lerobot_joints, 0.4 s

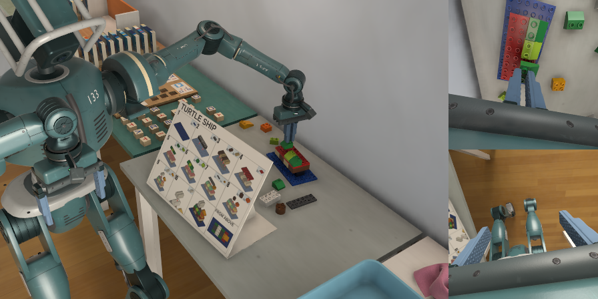R joints 116 41 -87 120 -62 97 -98, 330 -124 1112, 0 0 -100, 0 -100 0, 110. L joints 55 104 -82 77 -75 66 -50, 240 687 873, 1 0 -100, -35 -94 0, 9. Torso joints 388. Base. Camera 1105 -446 1795, -59 57 -57, 69 73 1
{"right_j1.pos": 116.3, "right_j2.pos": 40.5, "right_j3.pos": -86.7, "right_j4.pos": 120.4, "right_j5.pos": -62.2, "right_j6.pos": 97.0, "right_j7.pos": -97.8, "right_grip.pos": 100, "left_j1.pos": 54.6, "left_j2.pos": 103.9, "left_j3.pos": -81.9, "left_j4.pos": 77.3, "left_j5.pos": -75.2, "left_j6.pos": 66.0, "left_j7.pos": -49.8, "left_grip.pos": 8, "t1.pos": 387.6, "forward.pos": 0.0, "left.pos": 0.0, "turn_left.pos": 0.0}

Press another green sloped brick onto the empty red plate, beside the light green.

{"right_j1.pos": 116.3, "right_j2.pos": 40.5, "right_j3.pos": -86.7, "right_j4.pos": 120.4, "right_j5.pos": -62.2, "right_j6.pos": 97.0, "right_j7.pos": -97.7, "right_grip.pos": 100, "left_j1.pos": 54.3, "left_j2.pos": 103.4, "left_j3.pos": -82.7, "left_j4.pos": 76.5, "left_j5.pos": -74.7, "left_j6.pos": 65.1, "left_j7.pos": -50.5, "left_grip.pos": 0, "t1.pos": 387.6, "forward.pos": 0.0, "left.pos": 0.0, "turn_left.pos": 0.0}
